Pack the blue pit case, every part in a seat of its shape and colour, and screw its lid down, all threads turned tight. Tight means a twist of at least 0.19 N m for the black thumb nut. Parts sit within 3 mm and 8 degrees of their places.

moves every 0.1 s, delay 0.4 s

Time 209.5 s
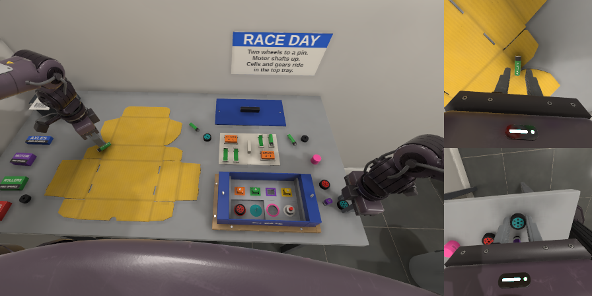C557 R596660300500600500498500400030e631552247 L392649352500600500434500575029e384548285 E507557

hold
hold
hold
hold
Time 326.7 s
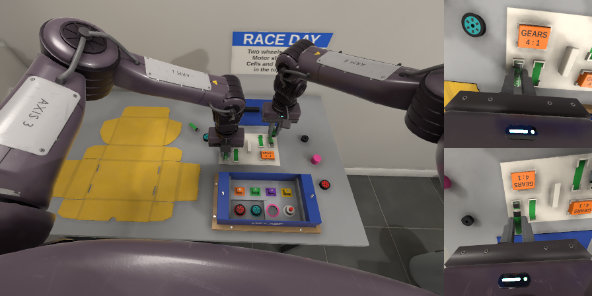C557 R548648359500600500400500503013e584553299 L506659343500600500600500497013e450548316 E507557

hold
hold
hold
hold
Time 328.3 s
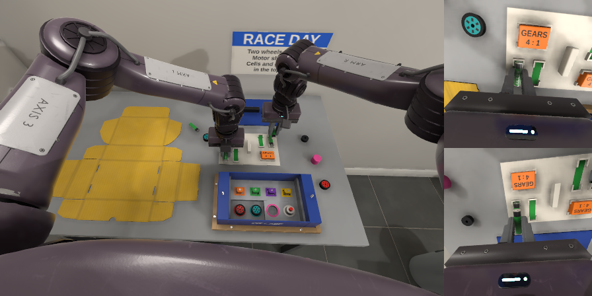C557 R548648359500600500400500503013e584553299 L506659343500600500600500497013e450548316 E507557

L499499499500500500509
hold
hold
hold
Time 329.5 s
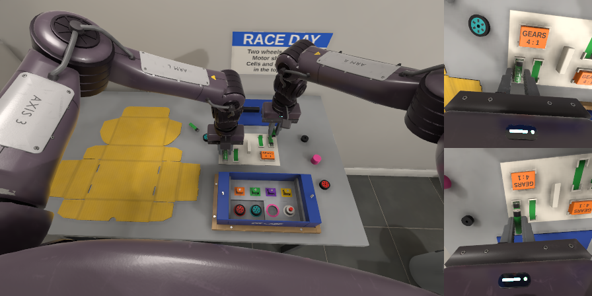C557 R548648359499600500400499503013e584552299 L503652346500600500600500508022e446543316 E507557

R495500499 L466501533500476500500
R489501498 L466502533501477500500
R483503498 L472502527501481500500
R479503498 L479502520500485500500
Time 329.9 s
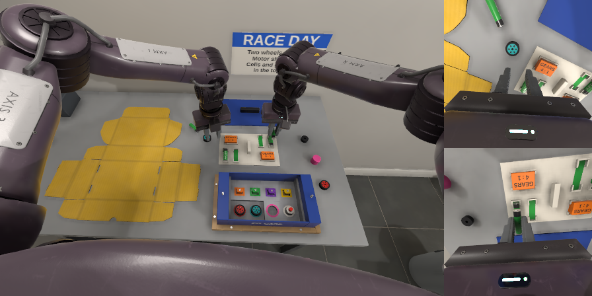C557 R548649359500600500400500503013e584553299 L489649361500600500590500543029e439545316 E507557

R483502498 L487501511500491500500
R493501498 L494500504501496501500
R499500498 L498499500
R500499498
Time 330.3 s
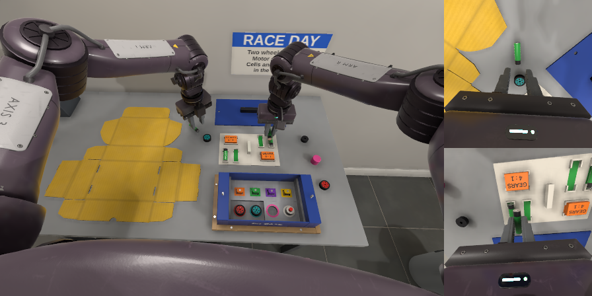C557 R543650359500600500400500503013e580554300 L478650372501600500575499566029e439549316 E507557

L500499499500500500500
L500499499
hold
hold
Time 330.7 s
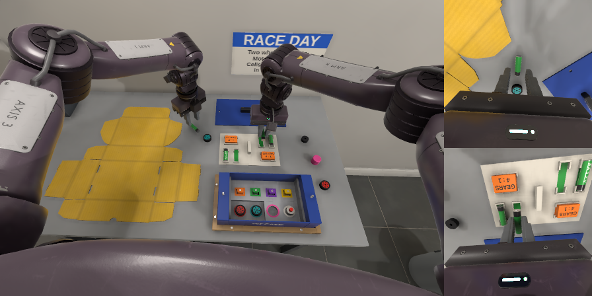C557 R537651361500600500400500503013e575556303 L472651378500600500571500570029e436550319 E507557

hold
hold
hold
hold
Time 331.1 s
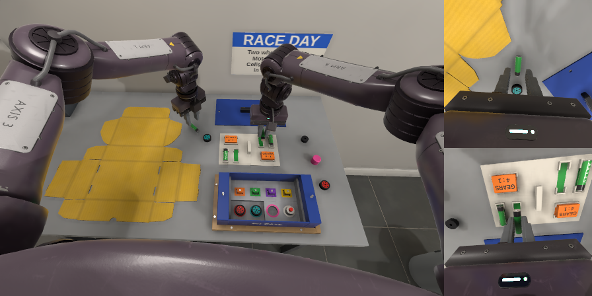C557 R539650358500600500400500503013e578555300 L475651375500600500571500570029e439550316 E507557

hold
hold
hold
hold
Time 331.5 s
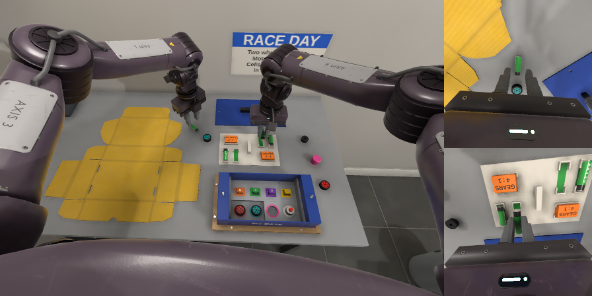C557 R539650358500600500400500503013e578555300 L475651375500600500571500570029e439550316 E507557

hold
hold
hold
hold
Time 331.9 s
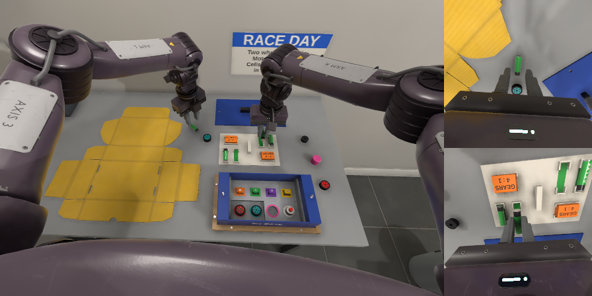C557 R539650358500600500400500503013e578555300 L475651375500600500571500570029e439550316 E507557

hold
hold
hold
hold
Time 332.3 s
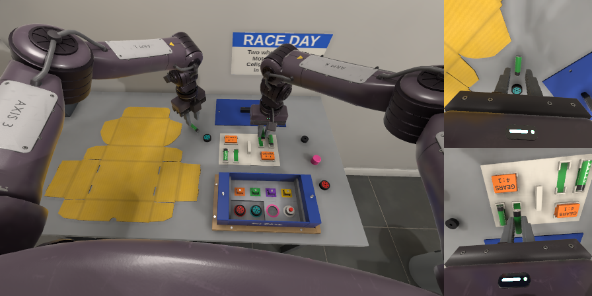C557 R539650358500600500400500503013e578555300 L475651375500600500571500570029e439550316 E507557

hold
hold
hold
hold
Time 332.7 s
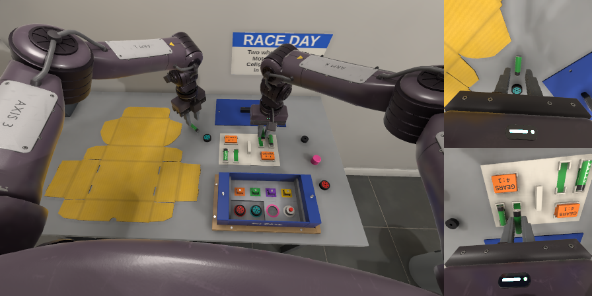C557 R539650358500600500400500503013e578555300 L475651375500600500571500570029e439550316 E507557

hold
hold
hold
hold
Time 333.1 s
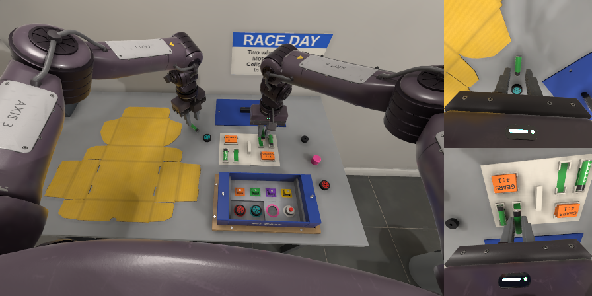C557 R539650358500600500400500503013e578555300 L475651375500600500571500570029e439550316 E507557

hold
hold
hold
hold
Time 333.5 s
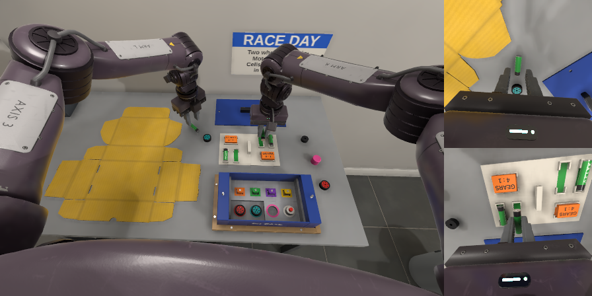C557 R539650358500600500400500503013e578555300 L475651375500600500571500570029e439550316 E507557

hold
hold
hold
hold
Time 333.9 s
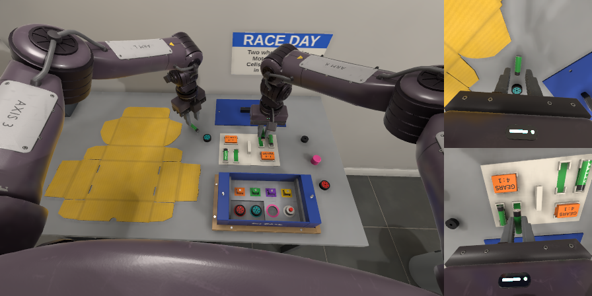C557 R539650358500600500400500503013e578555300 L475651375500600500571500570029e439550316 E507557

hold
hold
hold
hold
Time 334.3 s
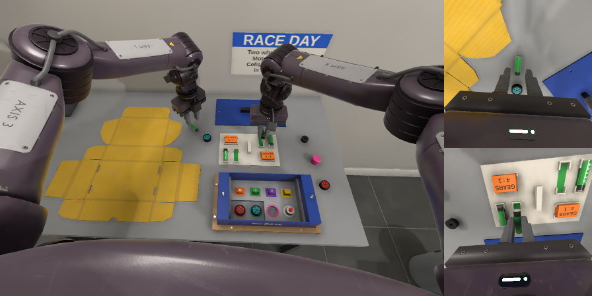C557 R539650358500600500400500503013e578555300 L475651375500600500571500570029e439550316 E507557

hold
hold
hold
hold
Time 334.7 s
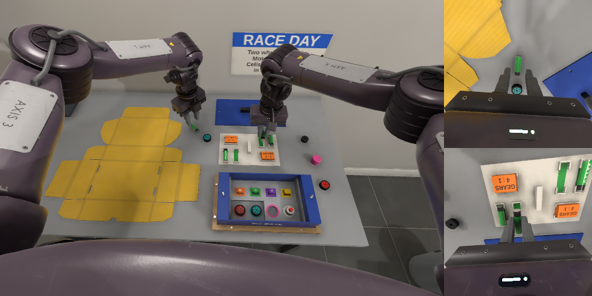C557 R539650358500600500400500503013e578555300 L475651375500600500571500570029e439550316 E507557

hold
hold
hold
hold
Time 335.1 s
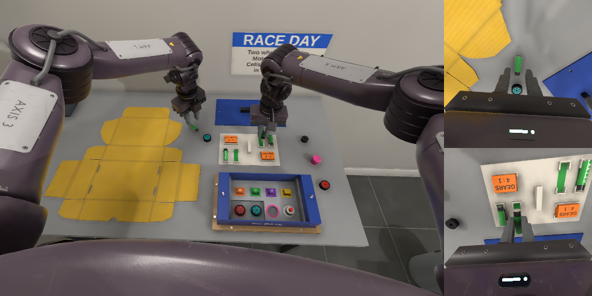C557 R539650358500600500400500503013e578555300 L475651375500600500571500570029e439550316 E507557

hold
hold
hold
hold
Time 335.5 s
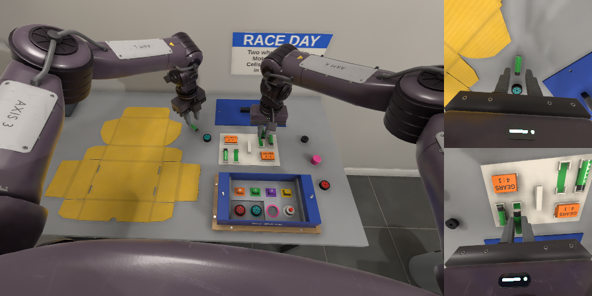C557 R539650358500600500400500503013e578555300 L475651375500600500571500570029e439550316 E507557

hold
hold
hold
hold
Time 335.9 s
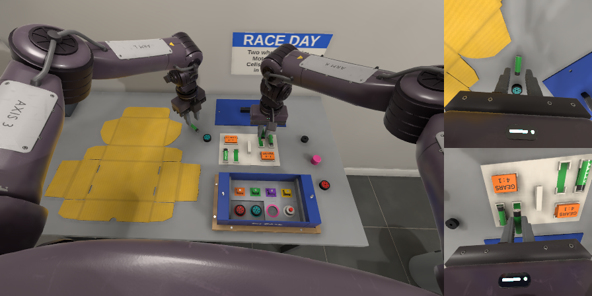C557 R539650358500600500400500503013e578555300 L475651375500600500571500570029e439550316 E507557

hold
hold
hold
hold
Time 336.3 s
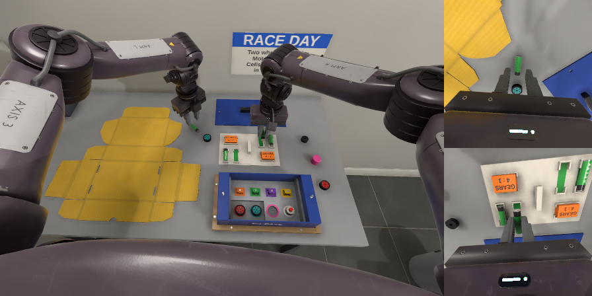C557 R539650358500600500400500503013e578555300 L475651375500600500571500570029e439550316 E507557

hold
hold
hold
hold
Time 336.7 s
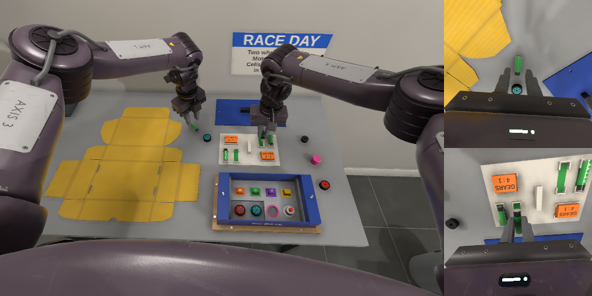C557 R539650358500600500400500503013e578555300 L475651375500600500571500570029e439550316 E507557

hold
hold
hold
hold
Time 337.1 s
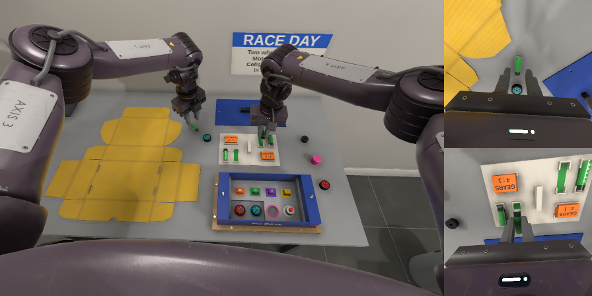C557 R539650358500600500400500503013e578555300 L475651375500600500571500570029e439550316 E507557

hold
hold
hold
hold
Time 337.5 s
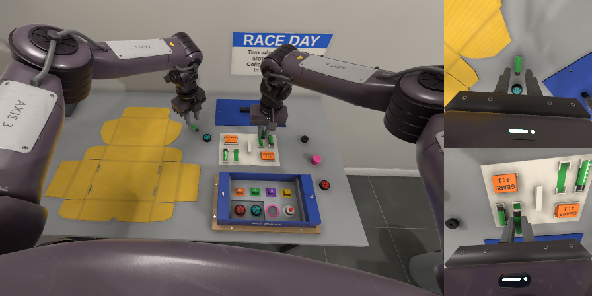C557 R539650358500600500400500503013e578555300 L475651375500600500571500570029e439550316 E507557

hold
hold
hold
hold
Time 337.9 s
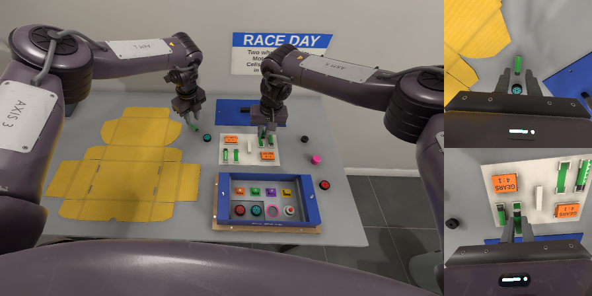C557 R539650358500600500400500503013e578555300 L475651375500600500571500570029e439550316 E507557

hold
hold
hold
hold
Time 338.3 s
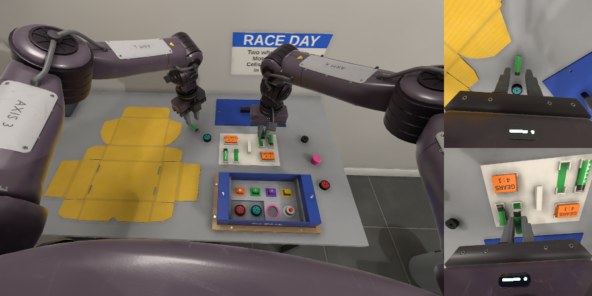C557 R539650358500600500400500503013e578555300 L475651375500600500571500570029e439550316 E507557

hold
hold
hold
hold
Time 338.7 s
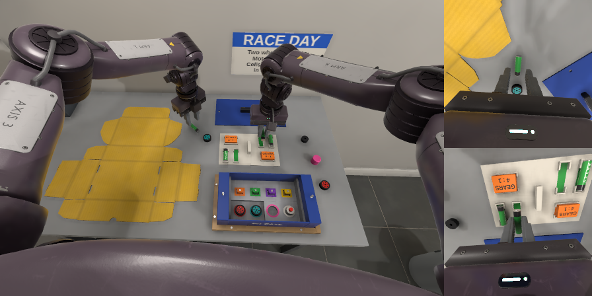C557 R539650358500600500400500503013e578555300 L475651375500600500571500570029e439550316 E507557

hold
hold
hold
hold
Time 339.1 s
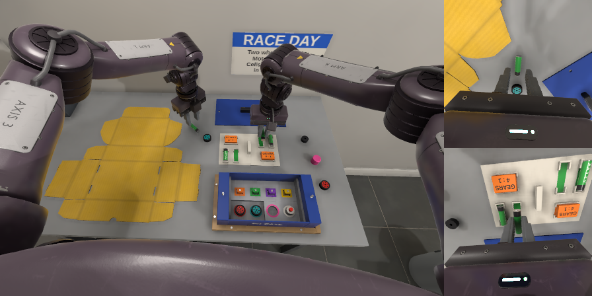C557 R539650358500600500400500503013e578555300 L475651375500600500571500570029e439550316 E507557

hold
hold
hold
hold
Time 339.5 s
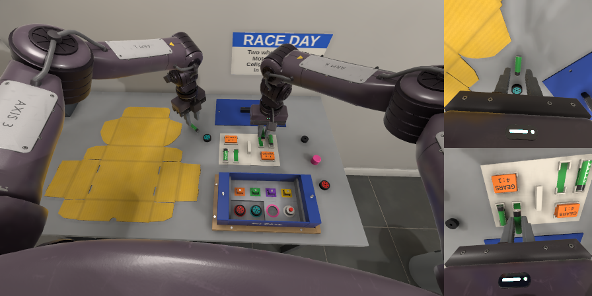C557 R539650358500600500400500503013e578555300 L475651375500600500571500570029e439550316 E507557

hold
hold
hold
hold
